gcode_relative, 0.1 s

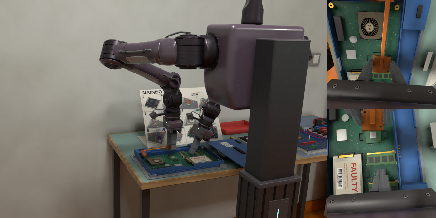R 350 48 28, 0 43 -90, 100 -1 0, 0. L 345 154 72, 0 -1 -100, 100 -7 0, 39. Base. Camera -906 702 570, 90 -36 -24, -37 -93 2

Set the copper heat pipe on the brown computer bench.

T1 G91 G1 X-0.1 Y-0.2 Z8.8
T2 G91 G1 X14.1 Y8.9 Z2.1 A0.1 B-0.1 C-7.8 S29.4
